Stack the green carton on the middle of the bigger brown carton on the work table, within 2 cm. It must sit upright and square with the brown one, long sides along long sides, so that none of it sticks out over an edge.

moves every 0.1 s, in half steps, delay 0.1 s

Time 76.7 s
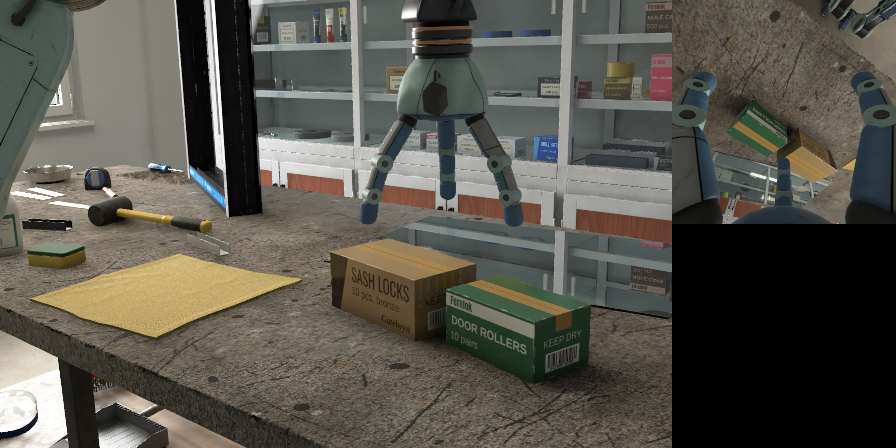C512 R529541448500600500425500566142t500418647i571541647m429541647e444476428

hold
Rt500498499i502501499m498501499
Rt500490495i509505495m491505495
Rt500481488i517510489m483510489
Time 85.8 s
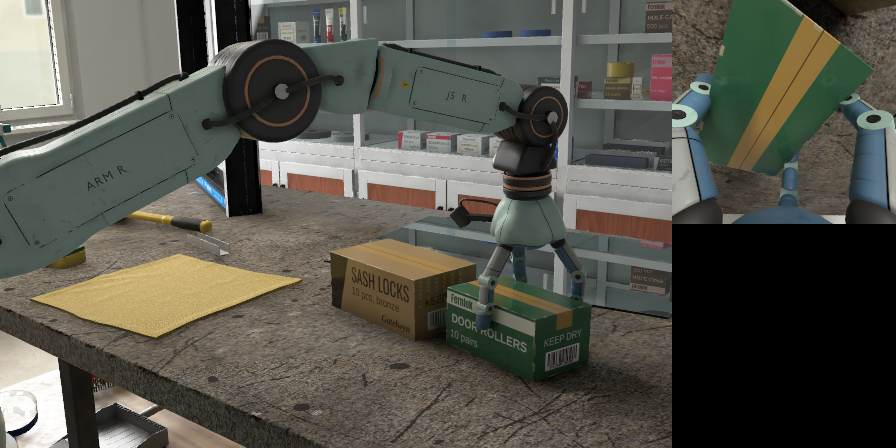C512 R563585493504600504584494554108t500421646i542534649m462534647e483510453

R496428498i494473498m509467496
R496404500499498502500i495473498m508467496
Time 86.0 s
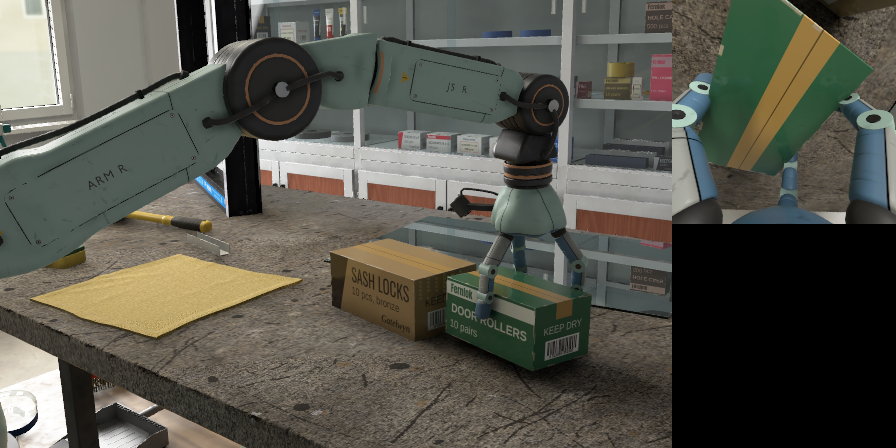C512 R563580494504600505584494554108t500420646i542534649m462534647e482510453

R493396505499498502500i496472498m507467496
R481396517500498500500i497472498m506467495
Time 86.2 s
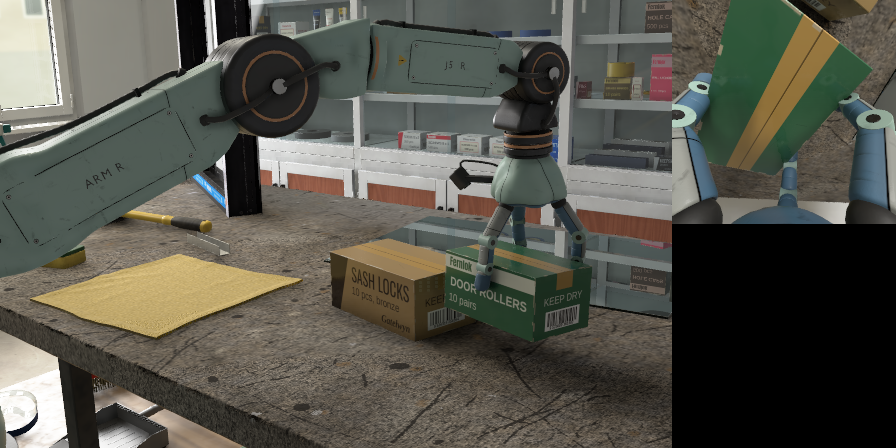C512 R563570494504600505584494554108t500420645i543533649m461533647e482509453

R470406529500498500500t500534506i498472498m505466495
R454430548500498500500
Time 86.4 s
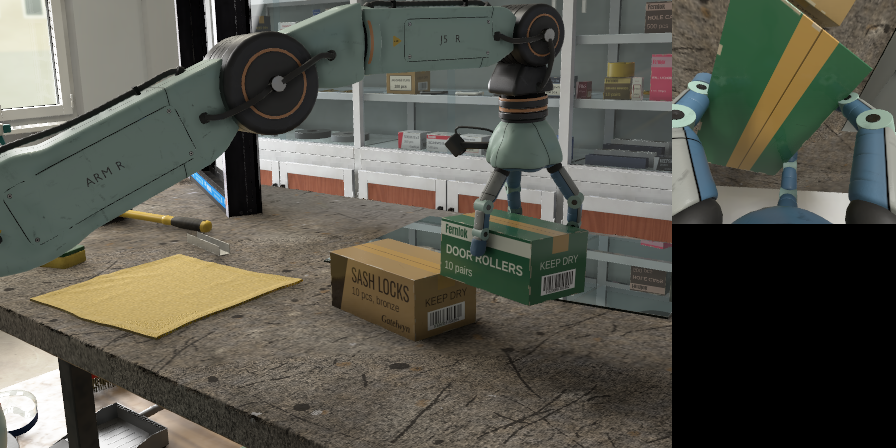C512 R561559497505600505583493555108t500419645i543533649m461533647e482508454

R443456562500498500500i499472498m505467496
R436476572
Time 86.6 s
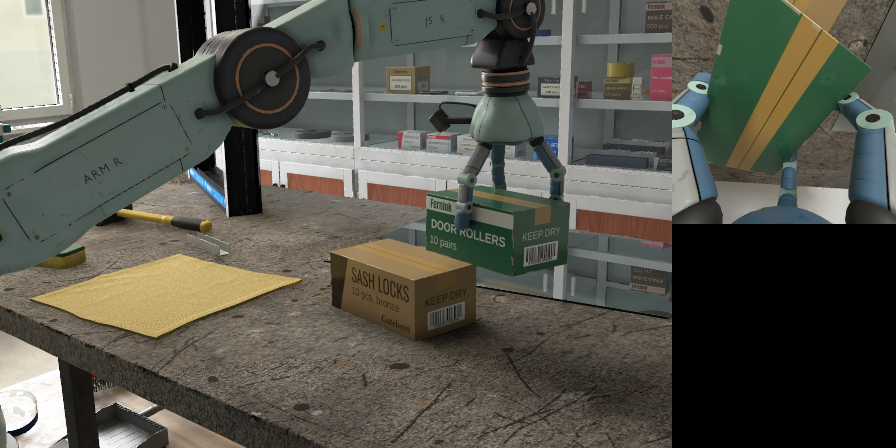C512 R556553503505600505583493555108t500419645i543533649m461533647e480507456

R432488575502498501500
R432498575502496501500
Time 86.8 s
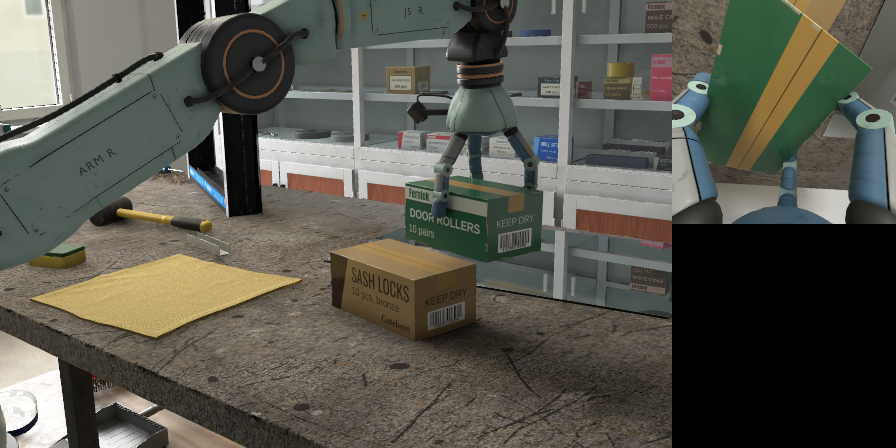C512 R549552511505600505583493556108t500419645i543532649m461533647e475504459

R436500572
R441504566
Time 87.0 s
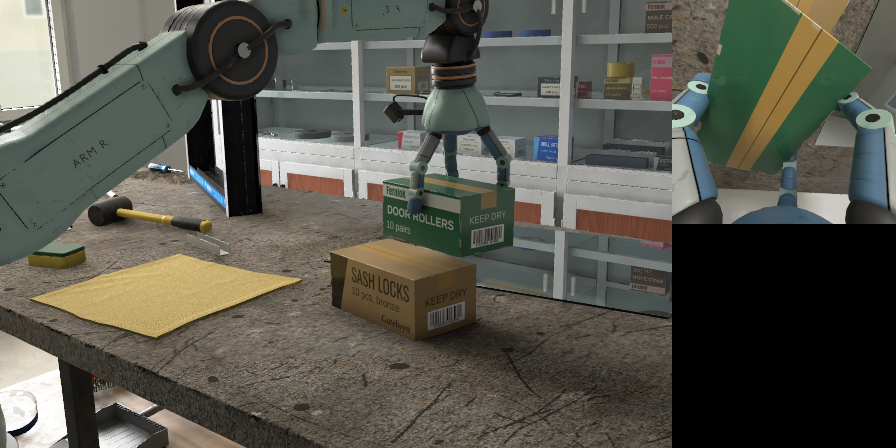C512 R542552520506600506582492557108t500419645i543532649m461533647e471500463

R447506560499498502500
R455504549
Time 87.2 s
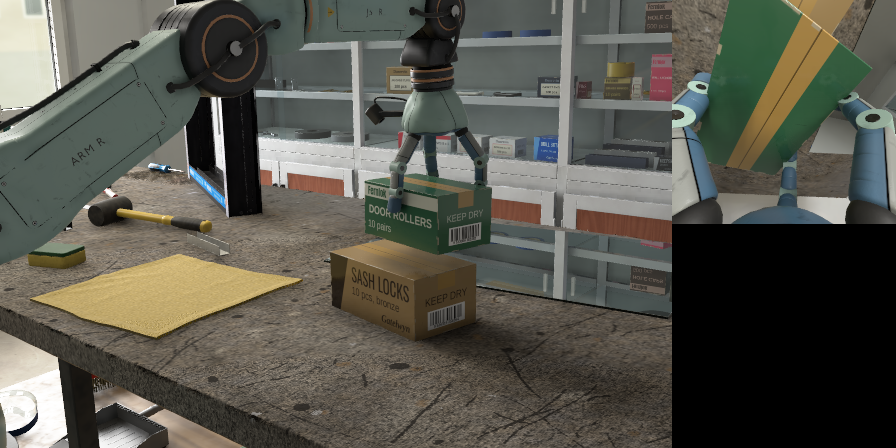C512 R536554527506600506582492557108t500419645i543532649m461533647e468500466

R466504538502498501500
R476500523
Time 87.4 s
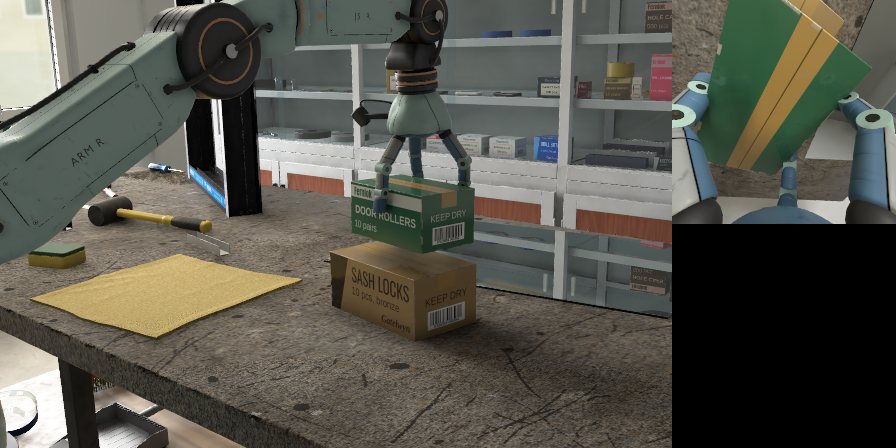C512 R532555532506600506581492558108t500419645i543532649m461533647e465500469

R483498514t500536506
R493496505
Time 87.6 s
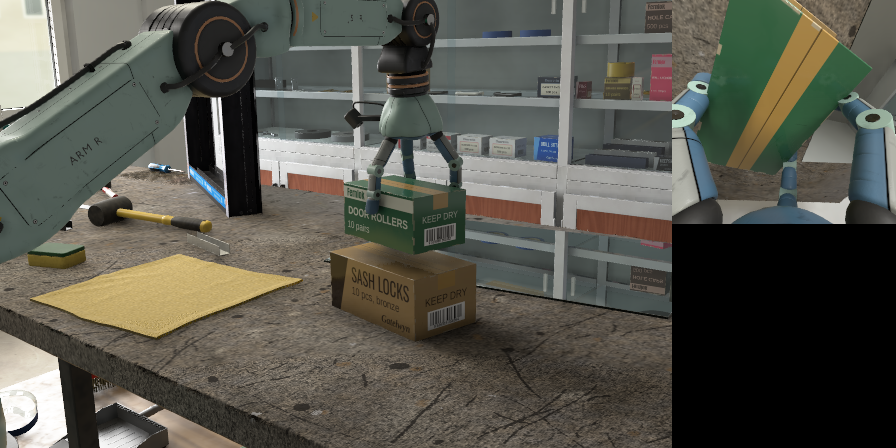C512 R530556535506600507581491558108t500419645i543532649m461533647e464500470

R496496500499500502500
hold
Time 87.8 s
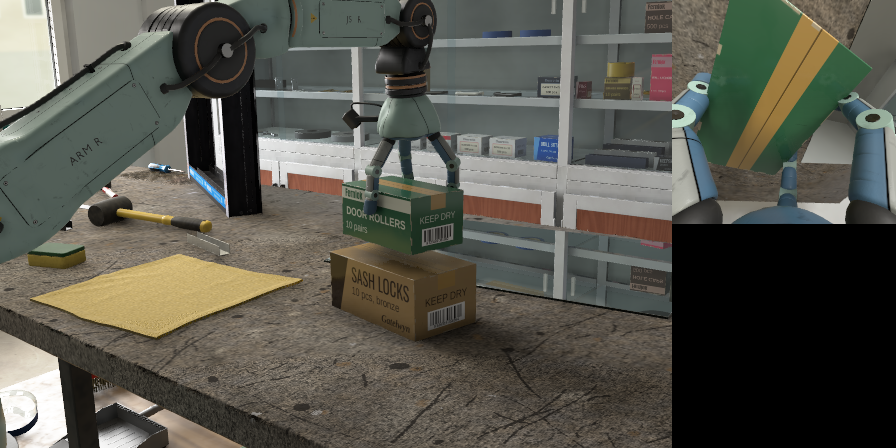C512 R530556536506600507581491558108t500419645i543532649m461533647e464500471

hold
hold
hold
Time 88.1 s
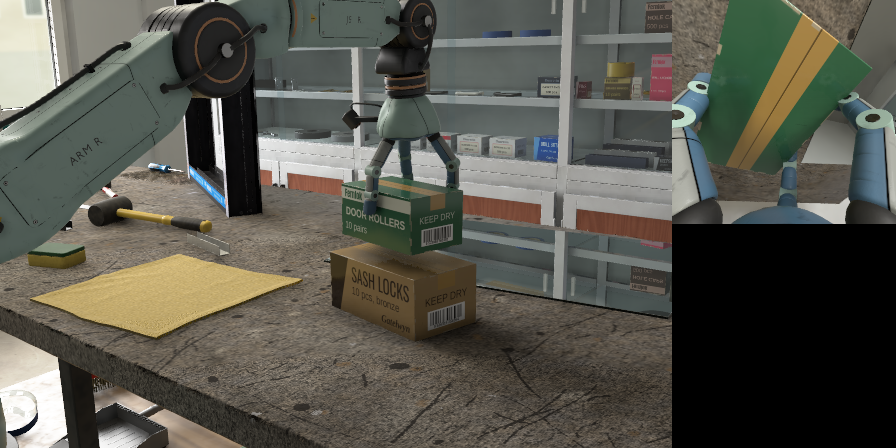C512 R529556536506600507581491558108t500419645i543532649m461533647e464500471

R497492496
hold
hold
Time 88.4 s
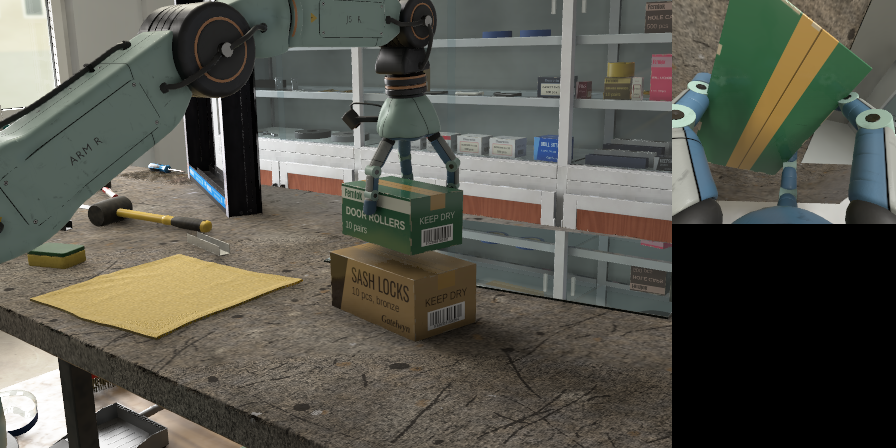C512 R529556535506600507581491558108t500419645i543532649m461533647e464500471

hold
R497498496t499537506i500472497m506468495
R497504494
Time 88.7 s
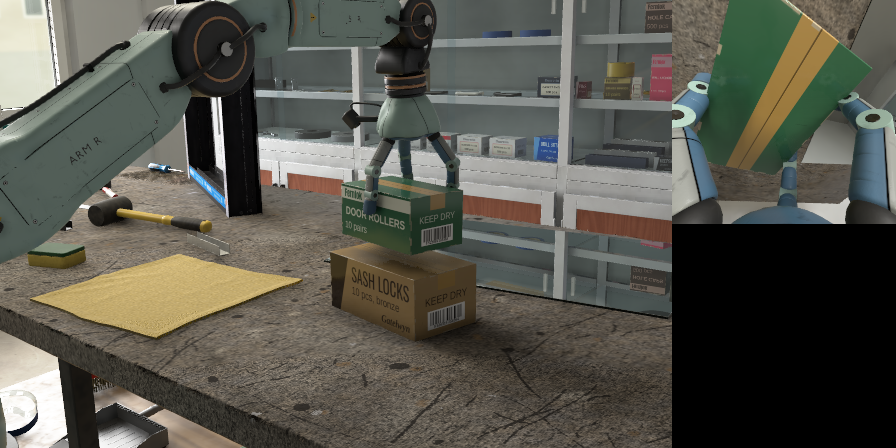C512 R529556535506600507581491558108t500419645i543532649m461533647e463500471

R497508494
R497512496
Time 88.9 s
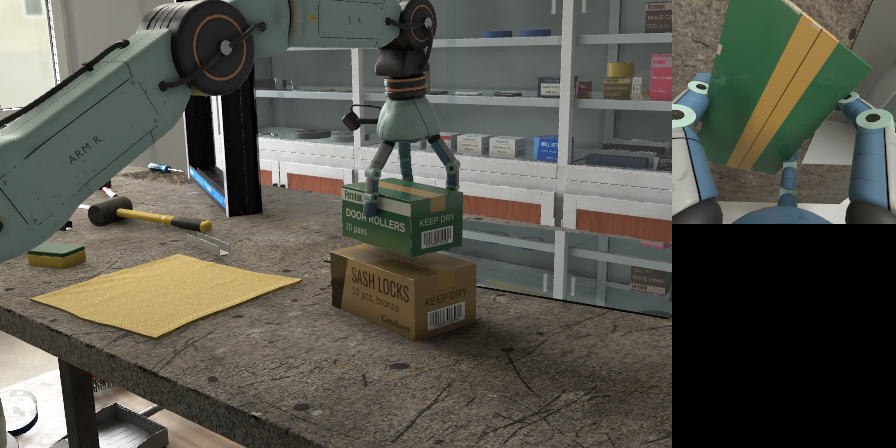C512 R529557535506600507581491558108t500420645i543532649m461533647e463499470

R498512499498500499500
R498512499
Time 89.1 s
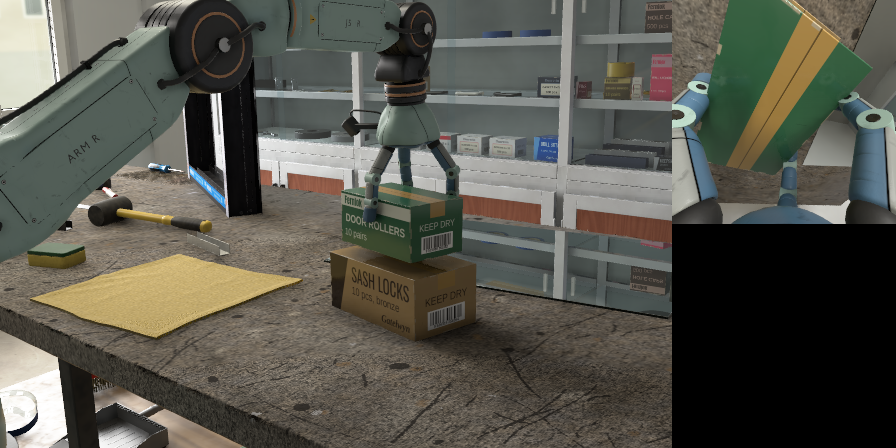C512 R529559535506600507581491558108t500420645i543532649m461533647e463499470

R496508498
R496504498
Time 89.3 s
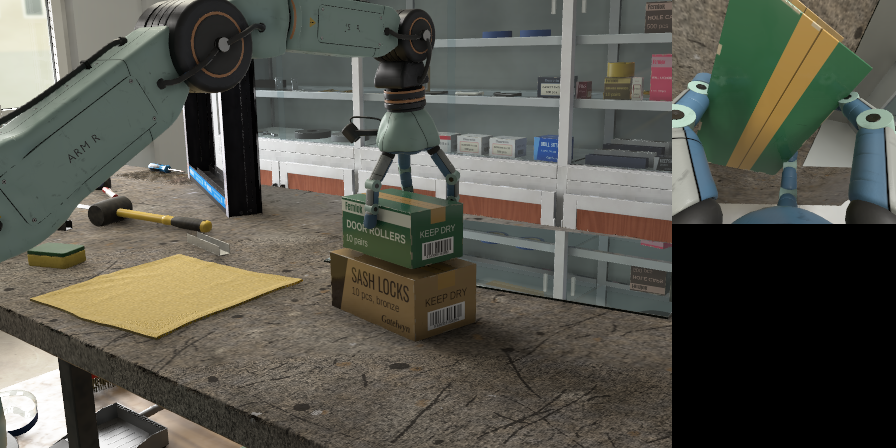C512 R529561535507600506581491558108t500420645i543532649m461533647e463498470

R498500499
R498500499
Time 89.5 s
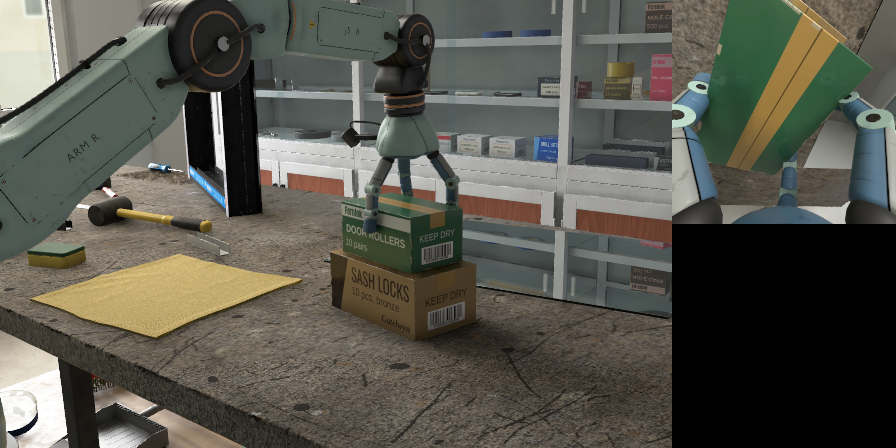C512 R529563535507600506581491558108t500420645i543532649m461533647e463498470

Rt499538506
hold
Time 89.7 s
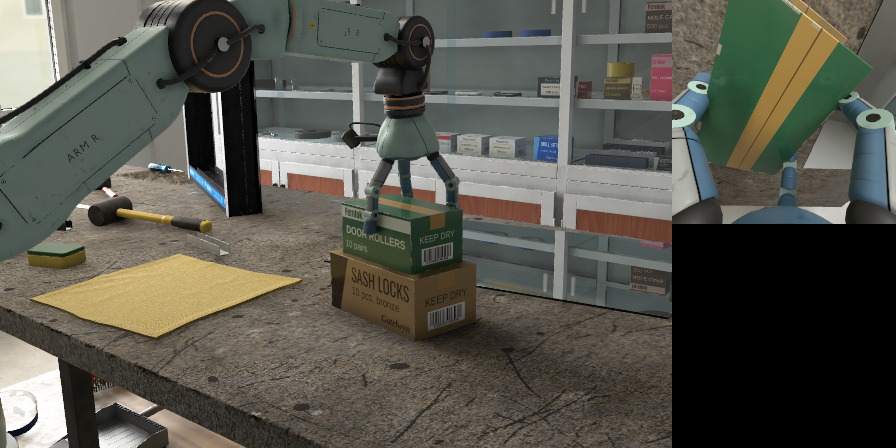C512 R529563535507600506581491558108t500419645i543532649m461533647e463498470

hold
R499502497500500500500t500519505i497489500m506485499
Rt500499500i500500501m500500501
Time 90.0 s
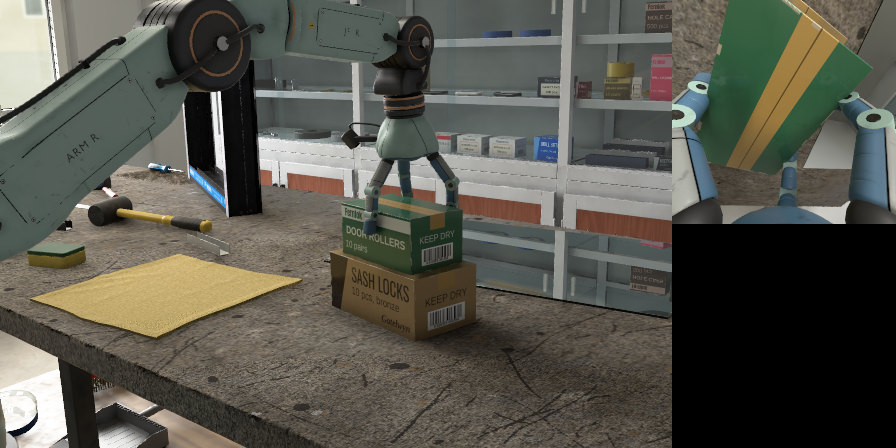C512 R529563535507600507581491558108t500420645i543532649m461533647e463498470

Rt500498500i502501500m498501500
R500500500t500496499i504501500m496501500
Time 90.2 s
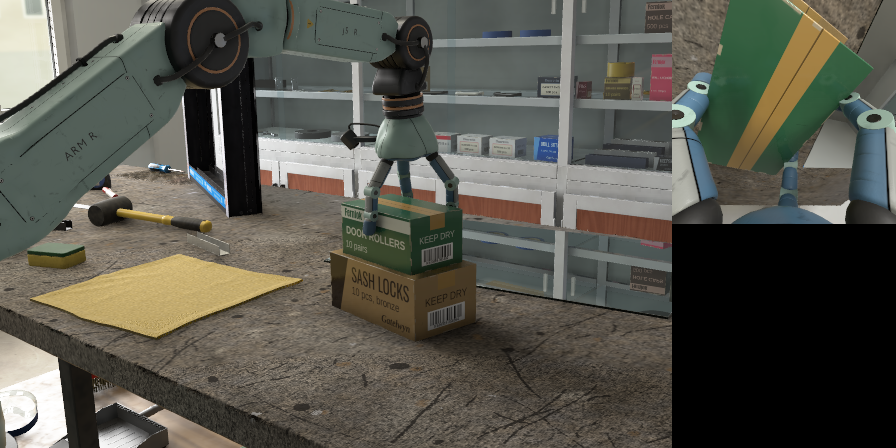C512 R529563535507600507581490558110t500418645i543534649m462535647e462498470

Rt500495500i514504500m483505500
R500498500t500489495i529512496m465514496
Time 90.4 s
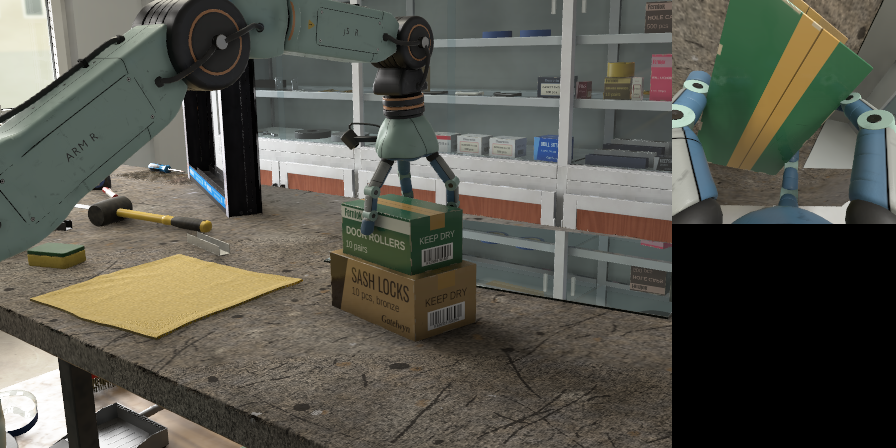C512 R529563535507600506581491558115t500415644i545535649m461536647e463498470

Rt500481485i540515485m454515485
R500498500t500483486i527510486m470509487
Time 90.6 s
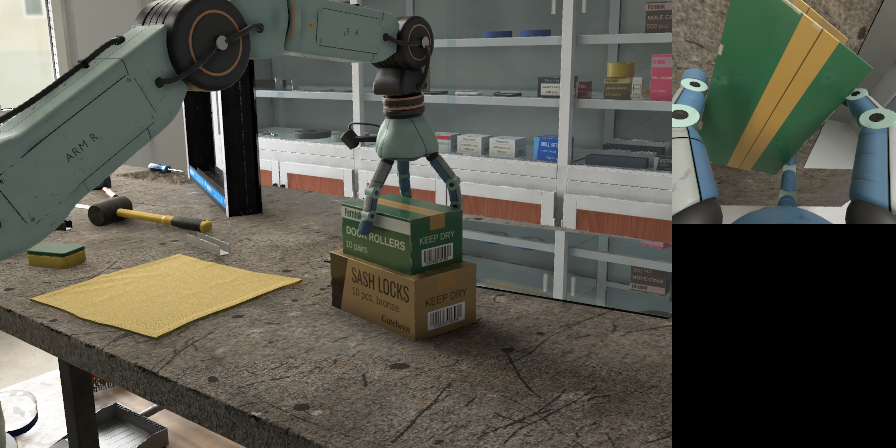C512 R529563535507600506581491558139t500410643i559540649m444542648e463498470

R500496500t500494495i513504491m487502492
R500492500t500505504
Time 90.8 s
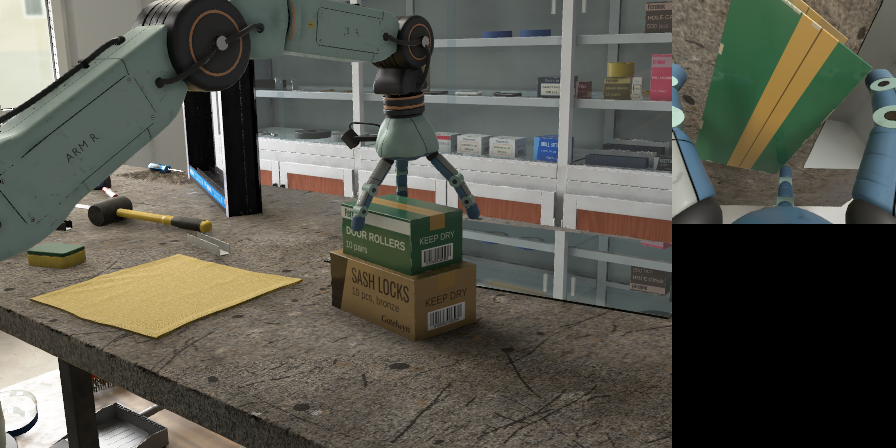C512 R529563535507600506581491558142t500396632i582548639m417550638e463498470

R500484500
R500474500
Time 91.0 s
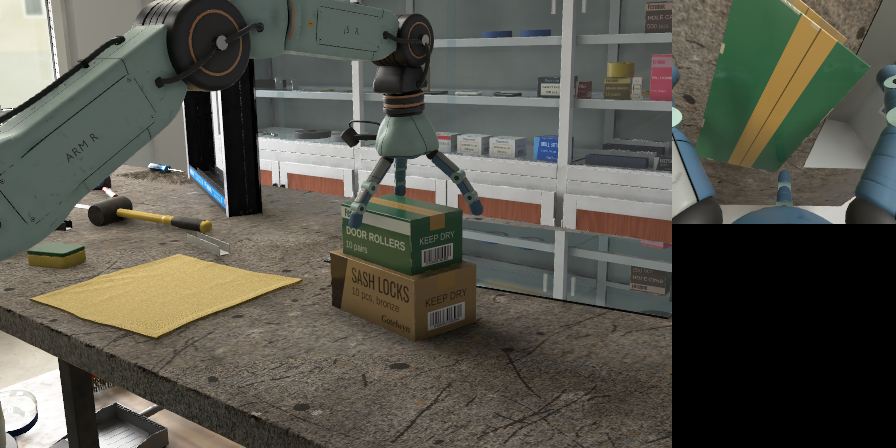C512 R529562535507600507581491558142t500397633i585549636m415550636e463498470

R500458500
R498444499
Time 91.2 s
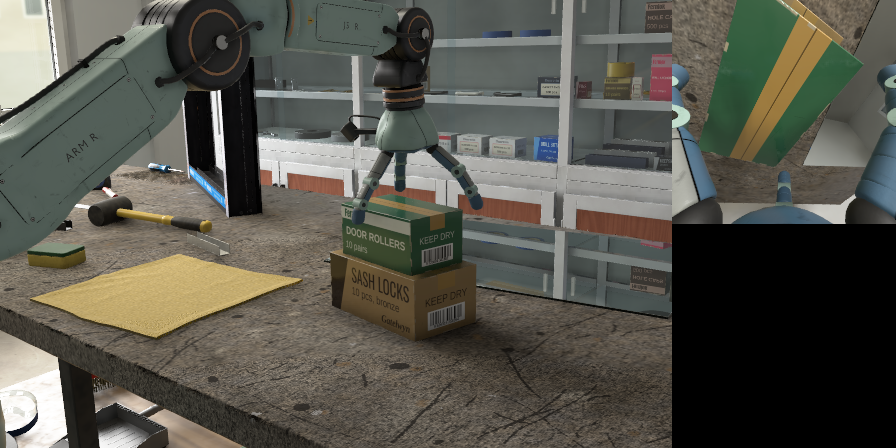C512 R529559535507600507581491558142t500401636i585549636m415550636e463498470

R494430494
R487420486
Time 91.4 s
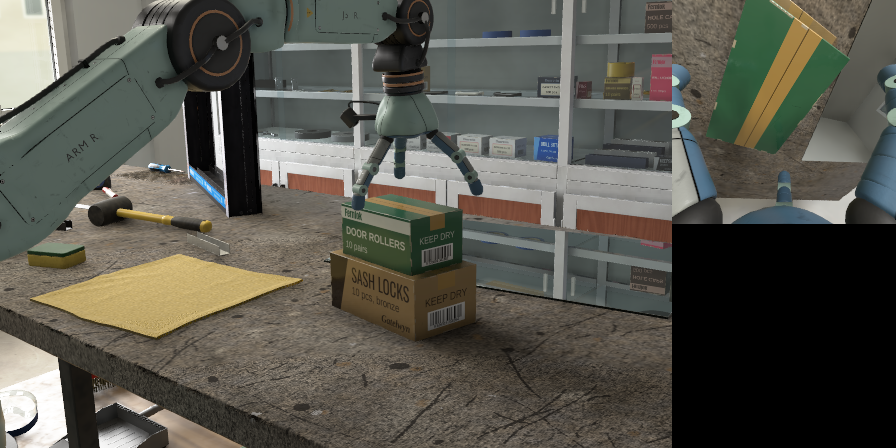C512 R529553535507600507581491558142t500401636i585549636m415550636e463498470

R475426475
R466442466
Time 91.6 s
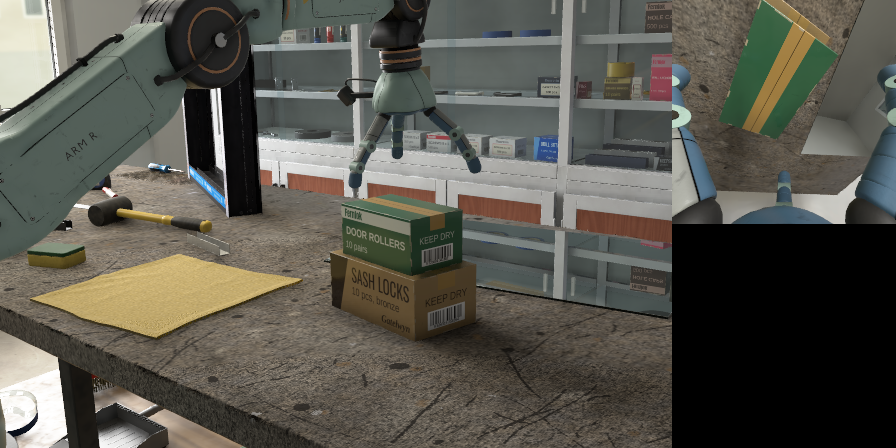C512 R528544533507600507581490558142t500401636i585549636m415550636e462497469

R463458464
R466472466
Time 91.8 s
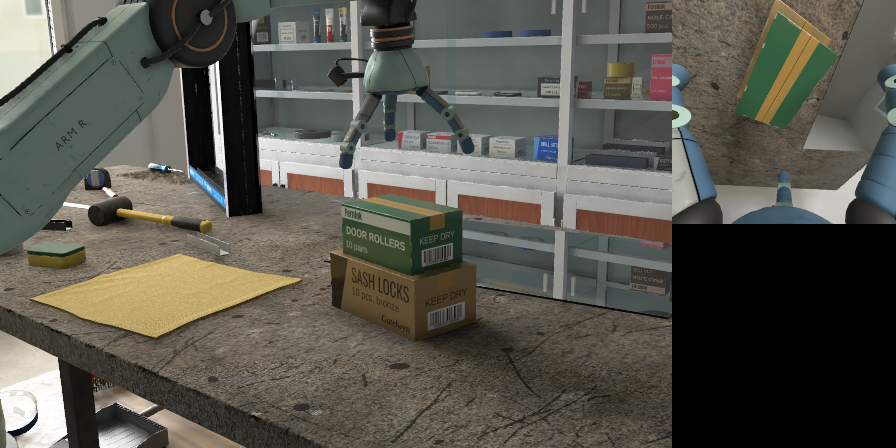C512 R524538530507600507581490558142t500401636i585550636m415550636e458490466

R473484474
R481490481
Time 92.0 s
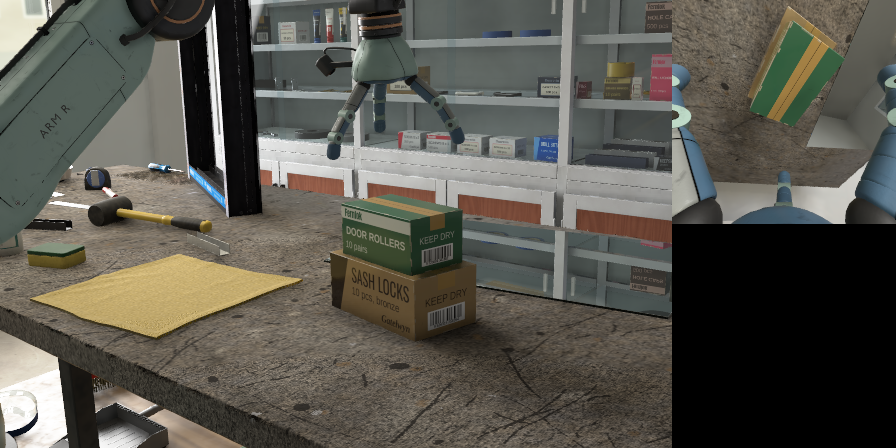C512 R520535526507600507581490558142t500401636i585550636m415550636e454483462

R490496490
hold
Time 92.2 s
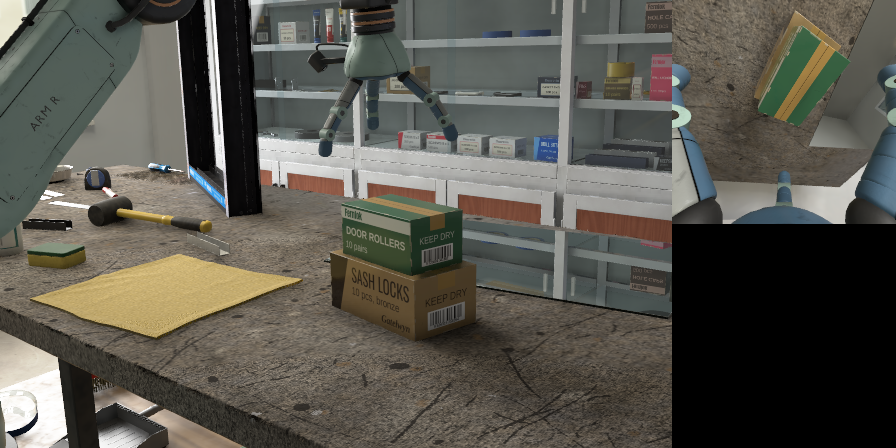C512 R518534524507600507581490558142t500401636i585550636m415550636e452480459

hold
hold
